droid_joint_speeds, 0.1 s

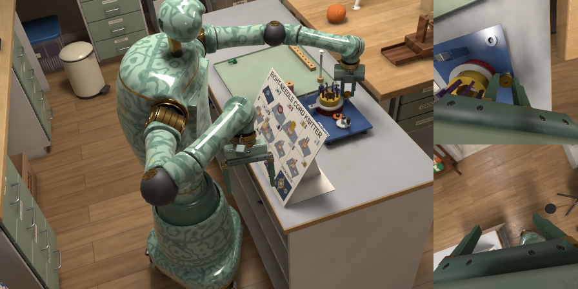R joints 156 77 -125 137 -146 148 -113, 344 -399 283, 10 -41 -91, -96 -26 1, 110. L joints 93 22 -88 41 118 -103 138, 660 263 91, 0 0 -100, 100 -7 0, 27. Torso joints 282. Base. Camera 482 -1248 1241, -18 71 -68, 98 13 -12

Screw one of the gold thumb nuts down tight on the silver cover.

[0.00, 0.00, 0.00, 0.00, 0.00, 0.00, 0.00, 0.00, -0.10, -0.01, 0.31, -0.01, -0.20, -0.14, -2.16, 0.79, 0.000, 0.000, 0.000, 0.00]
